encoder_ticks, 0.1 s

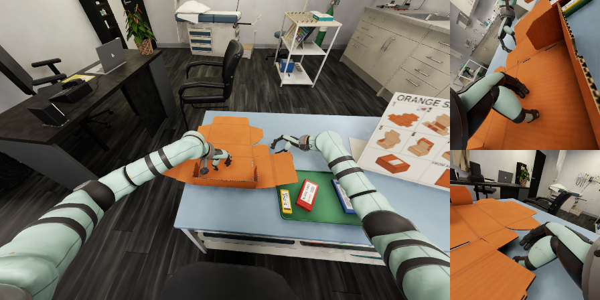R joints 46 33 -16 65 98 -68 11, 624 -180 22, -13 57 -81, 94 34 9, 24, tips 13 21 104, 18 58 105, 3 58 106. L joints 53 37 -46 96 75 -71 20, 524 53 15, 0 0 -100, -57 82 0, 36, tips 12 -14 104, 17 -63 105, 3 -63 105. Torso joints 205. Base. Head 4 40. Camera 165 6 543, 65 6 -76, 8 -100 -1
2567,2422,1870,2793,3160,1275,2173,24,13,21,104,18,58,105,3,58,106,2646,2464,1519,3136,2901,1242,2274,36,12,-14,104,17,-63,105,3,-63,105,205,0,0,2048,2099,2498

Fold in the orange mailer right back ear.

2570,2409,1861,2791,3140,1290,2176,25,13,21,104,18,58,105,3,58,106,2636,2462,1518,3128,2893,1254,2262,36,13,-15,104,17,-64,106,3,-64,105,204,0,0,2048,2098,2498
